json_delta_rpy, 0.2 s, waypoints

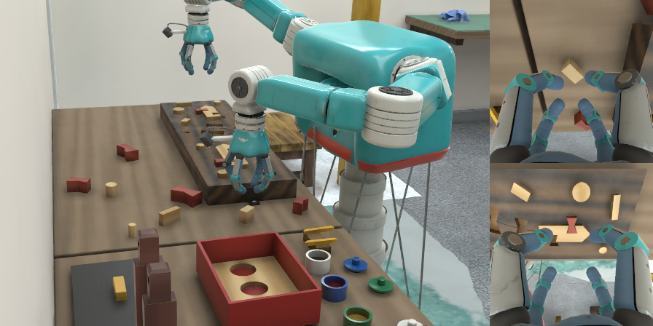R 341 -384 183, -1 0 -100, -79 -61 1, 60, tips 0 -36 123, 36 0 123, 0 37 124, -37 0 124. L 445 236 79, 0 0 -100, 57 -82 0, 37, tips 0 29 121, 21 0 120, 0 -21 120, -21 0 120. Base. Camera 938 1355 599, -37 -86 -36, -92 39 3

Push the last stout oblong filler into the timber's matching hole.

{"right": {"position": {"x": -0.2, "y": 0.4, "z": 0.0}, "grip": 0.47, "thumb": {"thumb_x": 0.0, "thumb_y": -0.1, "thumb_z": 0.0}, "index": {"index_x": 0.5, "index_y": 0.0, "index_z": 0.6}, "middle": {"middle_x": 0.0, "middle_y": 0.1, "middle_z": -0.1}, "ring": {"ring_x": -0.1, "ring_y": 0.0, "ring_z": -0.1}}, "left": {"position": {"x": 0.0, "y": 0.0, "z": -20.0}, "rotation": {"roll": 0.0, "pitch": 0.3, "yaw": -0.8}, "grip": 0.31, "thumb": {"thumb_x": 0.0, "thumb_y": -1.0, "thumb_z": 2.0}, "index": {"index_x": 2.0, "index_y": 0.0, "index_z": 4.0}, "middle": {"middle_x": 0.0, "middle_y": -2.0, "middle_z": 4.0}, "ring": {"ring_x": -2.0, "ring_y": 0.0, "ring_z": 4.0}}, "base": {"forward": -0.2, "left": 0.0, "turn_left": 0.0}}
